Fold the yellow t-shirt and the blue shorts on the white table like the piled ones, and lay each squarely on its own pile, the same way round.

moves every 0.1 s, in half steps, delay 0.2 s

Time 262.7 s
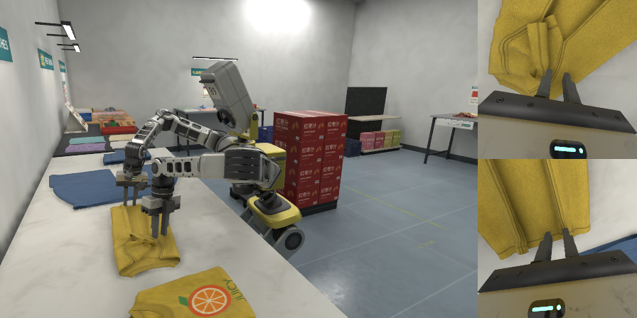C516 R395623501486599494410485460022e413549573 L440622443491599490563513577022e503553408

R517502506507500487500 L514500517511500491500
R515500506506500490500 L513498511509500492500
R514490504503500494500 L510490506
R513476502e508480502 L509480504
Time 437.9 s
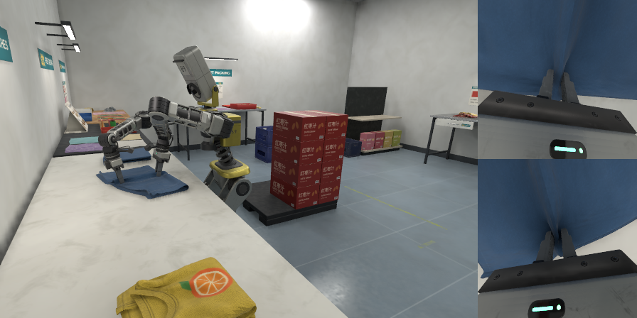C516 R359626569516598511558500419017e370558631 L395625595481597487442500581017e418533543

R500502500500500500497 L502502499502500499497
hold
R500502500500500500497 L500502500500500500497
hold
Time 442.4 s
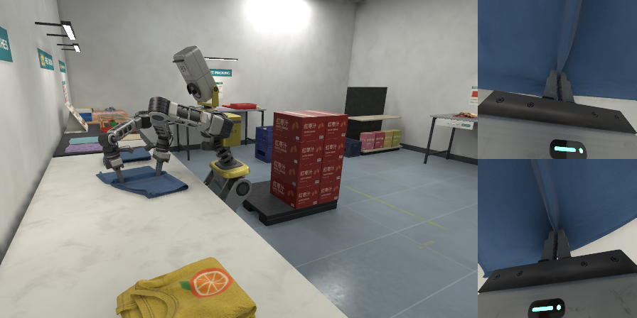C516 R359625569516598511558499419010e370558631 L395625595481597487441500581005e418533542

L503502501499500498517
hold
L500502500
hold
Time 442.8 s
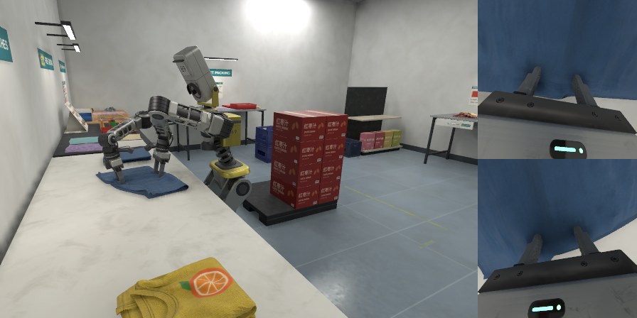C516 R359626569515598511558500419062e370558631 L395625595482597487442500581062e418532543

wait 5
R504502503500494500500
R506502506500488500500
R508502507500484500500
R508502507500484500500
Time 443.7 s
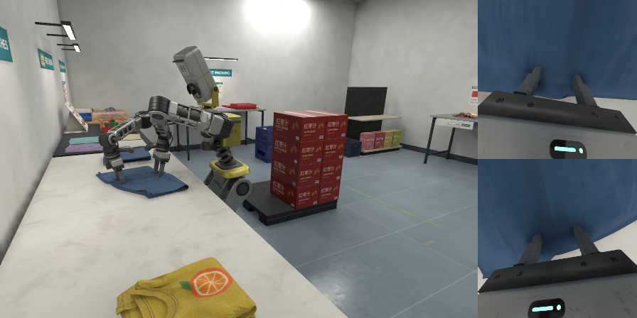C516 R359626569515598511560500420062e370558631 L395625595482597486442500581062e417533543

R507502505502484499500
R507500505500486500500 L500500500502500499500
R505490502 L500490500503498498500
R500480500497500502500 L501478502504496495500
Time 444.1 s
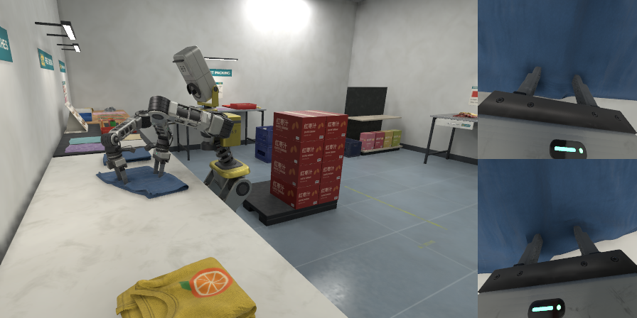C516 R361626570514598513569500428062e370557632 L395625595482597487442500581062e417533543

R496476497496504505500e495478507 L503472501503496494500
R494478497496504505500e497478506 L504474503503496494500
R492484493496502505500 L505480504506496494500
R491488492496502505500 L505486504508496493500
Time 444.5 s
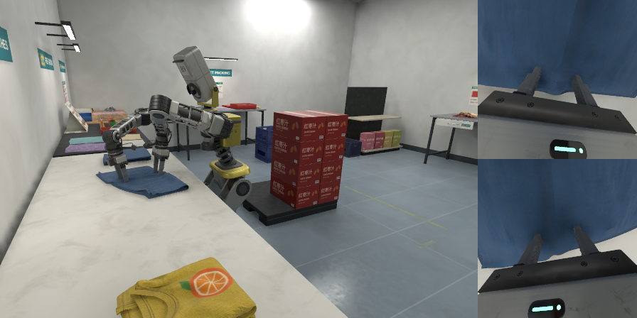C516 R360622570511599511569500428062e369554633 L396621595486598489440500580062e419531541

R484492488495502507500 L510492506507496492500
R479492484496502509500 L514492508506494490500
R477496483496502509500 L516494512507494492500
R477498483494502510500 L513496511507496492500
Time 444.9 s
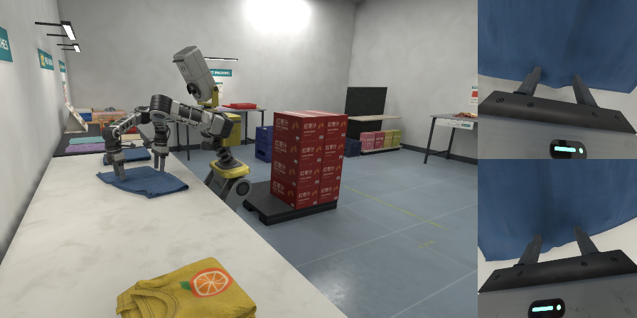C516 R358619568507600507568501427062e369552634 L398618597491599493437500578062e421531539

R479500487495502507500 L513498511507496492500
R484502488497502506500 L512500509506496494500
R487508489497502506500 L511504508504498495500
R488508491 L510506506504498495500
